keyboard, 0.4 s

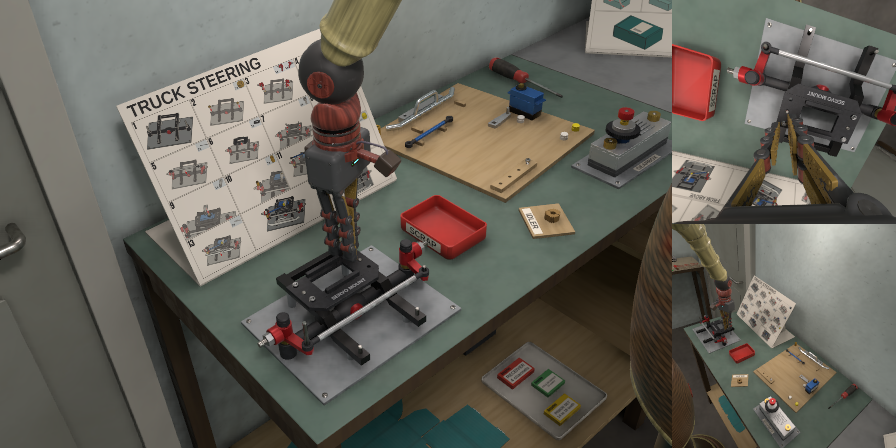R -31 664 817, 1 100 0, -54 0 -84, 13. Base. Camera 1621, -4 61 79, 100 7 0

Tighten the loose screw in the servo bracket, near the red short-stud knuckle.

> d1 r1 w1 e16 x5
